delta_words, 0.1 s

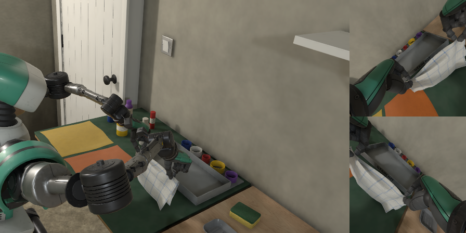R 70 711 975, -2 100 3, 66 -1 75, 0, tips 16 40 123, 16 55 124, 6 45 63, -10 43 56, -22 42 51. L -58 706 1120, 5 100 -2, -87 3 -50, 0, tips 16 -39 124, 16 -54 124, 6 -45 63, -10 -43 56, -22 -42 51. Base. Camera 850, 5 44 90, 99 -11 0

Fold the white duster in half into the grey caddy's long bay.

R right 29 down 13 away 46 tipaway 2 tipright 1t501507497i501492497m500500500r500500500l501499501 L right 28 down 12 away 47 tipaway 1 tipright 2t500491497i501508497m500500500r500500500l500500500 B500500500
